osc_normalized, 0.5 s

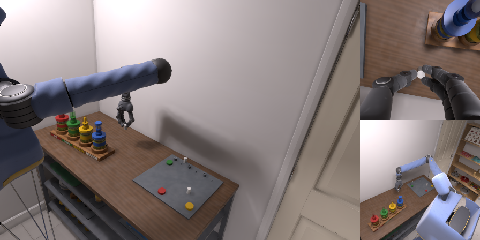R 757 -145 204, 0 2 -100, 1 100 2, 9, tips 0 -18 176, 15 14 178, -15 14 177. Base. Camera -346 -1066 951, 82 38 -44, 46 -88 10

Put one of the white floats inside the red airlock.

[-0.175, 0.687, 0.198, 0.010, -0.012, -0.001, 1.00, 0.000, 0.000, 0.000, 0.000, 0.000, 0.000, 0.000, 0.000, 0.000, 0.000, 0.000, 0.000]
